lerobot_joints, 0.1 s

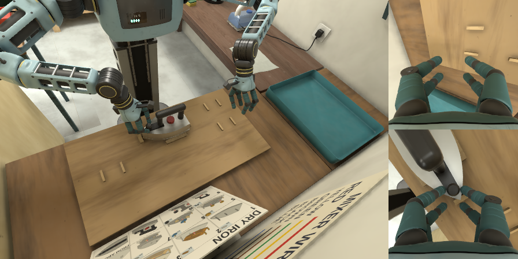R joints 61 64 -81 128 -112 65 -84, 394 -149 884, 17 29 -94, 85 -52 0, 25, tips 18 -20 131, 19 21 131, -19 20 131, -19 -20 131. L joints 89 63 -100 119 -119 67 -116, 503 230 935, 43 0 -90, -90 0 -43, 40, tips 19 28 131, 19 -28 131, -19 -28 131, -19 28 131. Torso joints 711. Base. Camera 803 -249 1507, -42 36 -83, 49 86 13
{"right_j1.pos": 60.9, "right_j2.pos": 64.4, "right_j3.pos": -81.0, "right_j4.pos": 128.4, "right_j5.pos": -112.5, "right_j6.pos": 64.7, "right_j7.pos": -84.2, "right_grip.pos": 22, "right_thumb_x.pos": 18.5, "right_thumb_y.pos": -20.5, "right_thumb_z.pos": 130.6, "right_index_x.pos": 18.6, "right_index_y.pos": 20.6, "right_index_z.pos": 130.7, "right_middle_x.pos": -18.6, "right_middle_y.pos": 20.3, "right_middle_z.pos": 130.7, "right_ring_x.pos": -18.6, "right_ring_y.pos": -20.2, "right_ring_z.pos": 130.7, "left_j1.pos": 88.6, "left_j2.pos": 62.6, "left_j3.pos": -100.4, "left_j4.pos": 119.1, "left_j5.pos": -119.1, "left_j6.pos": 67.3, "left_j7.pos": -116.2, "left_grip.pos": 36, "left_thumb_x.pos": 18.8, "left_thumb_y.pos": 28.3, "left_thumb_z.pos": 131.0, "left_index_x.pos": 18.6, "left_index_y.pos": -27.9, "left_index_z.pos": 131.0, "left_middle_x.pos": -18.6, "left_middle_y.pos": -28.0, "left_middle_z.pos": 131.2, "left_ring_x.pos": -18.6, "left_ring_y.pos": 28.1, "left_ring_z.pos": 130.9, "t1.pos": 710.7, "forward.pos": 0.0, "left.pos": 0.0, "turn_left.pos": 0.0}

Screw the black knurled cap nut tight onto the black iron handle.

{"right_j1.pos": 65.9, "right_j2.pos": 60.3, "right_j3.pos": -82.2, "right_j4.pos": 115.6, "right_j5.pos": -92.9, "right_j6.pos": 68.0, "right_j7.pos": -133.8, "right_grip.pos": 22, "right_thumb_x.pos": 18.5, "right_thumb_y.pos": -20.0, "right_thumb_z.pos": 130.5, "right_index_x.pos": 18.6, "right_index_y.pos": 20.7, "right_index_z.pos": 130.6, "right_middle_x.pos": -18.6, "right_middle_y.pos": 20.8, "right_middle_z.pos": 130.8, "right_ring_x.pos": -18.6, "right_ring_y.pos": -20.6, "right_ring_z.pos": 130.8, "left_j1.pos": 88.7, "left_j2.pos": 62.6, "left_j3.pos": -100.3, "left_j4.pos": 119.1, "left_j5.pos": -118.9, "left_j6.pos": 67.4, "left_j7.pos": -116.3, "left_grip.pos": 36, "left_thumb_x.pos": 18.8, "left_thumb_y.pos": 28.3, "left_thumb_z.pos": 131.0, "left_index_x.pos": 18.6, "left_index_y.pos": -28.4, "left_index_z.pos": 130.8, "left_middle_x.pos": -18.6, "left_middle_y.pos": -28.5, "left_middle_z.pos": 131.0, "left_ring_x.pos": -18.6, "left_ring_y.pos": 28.3, "left_ring_z.pos": 130.9, "t1.pos": 709.7, "forward.pos": 0.0, "left.pos": 0.0, "turn_left.pos": 0.0}
